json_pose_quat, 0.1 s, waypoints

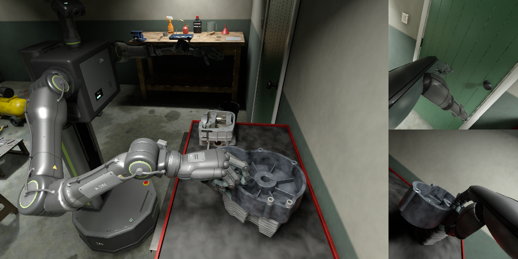R 773 -546 139, 57 7 -82, 80 18 57, 45, tips 18 24 148, 28 87 149, 8 88 149, -12 48 79, -26 47 71. L 668 512 146, 70 -54 -48, -67 -72 -18, 114, tips 18 13 147, 25 -124 148, 5 -124 149, -15 -125 145, -33 -123 122. Camera 744 -974 600, -13 82 -56, 99 14 -3
{"right": {"position": [0.773, -0.546, 0.139], "rotation": [0.210, 0.602, 0.739, 0.216], "gripper": 0.045, "thumb": [0.018, 0.024, 0.148], "index": [0.028, 0.087, 0.149], "middle": [0.008, 0.088, 0.149], "ring": [-0.012, 0.048, 0.079], "little": [-0.026, 0.047, 0.071]}, "left": {"position": [0.668, 0.512, 0.146], "rotation": [0.115, 0.780, -0.359, 0.499], "gripper": 0.114, "thumb": [0.018, 0.013, 0.147], "index": [0.025, -0.124, 0.148], "middle": [0.005, -0.124, 0.149], "ring": [-0.015, -0.125, 0.145], "little": [-0.033, -0.123, 0.122]}}

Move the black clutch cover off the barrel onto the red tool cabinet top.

{"right": {"position": [0.774, -0.546, 0.134], "rotation": [0.209, 0.602, 0.739, 0.216], "gripper": 0.037, "thumb": [0.018, 0.030, 0.148], "index": [0.028, 0.082, 0.149], "middle": [0.008, 0.083, 0.149], "little": [-0.025, 0.047, 0.070]}, "left": {"rotation": [0.115, 0.780, -0.359, 0.500]}}
